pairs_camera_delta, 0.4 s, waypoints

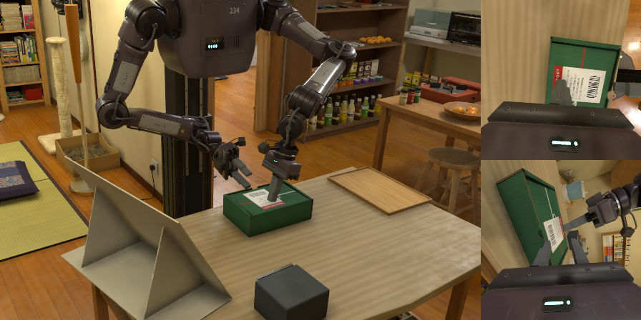R 18 56 1465, 58 56 -59, 5 -75 -66, 40. L 90 105 1381, -25 94 25, -54 -35 77, 0. Base. Camera 1494, 3 -92 -40

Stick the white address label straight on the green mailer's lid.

R: position x=-18 y=-6 z=-4 rotation rx=+12.7 ry=+11.2 rz=-2.5 grip=+1 | L: position x=-9 y=+7 z=+20 rotation rx=+0.1 ry=+0.0 rz=+0.0 grip=+1 | base forward=+0 left=+0 turn_left=+0.0
